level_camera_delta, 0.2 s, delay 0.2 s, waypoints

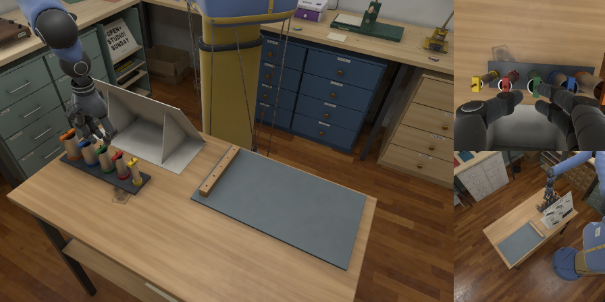R -386 683 756, 0 100 0, -89 0 45, 20, tips 0 -22 177, 15 20 178, -15 20 178. Base. Camera 853, 2 70 72, 100 -3 0

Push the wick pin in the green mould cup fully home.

R480520510500500500499t500500500i500500500m500500500 B500500500
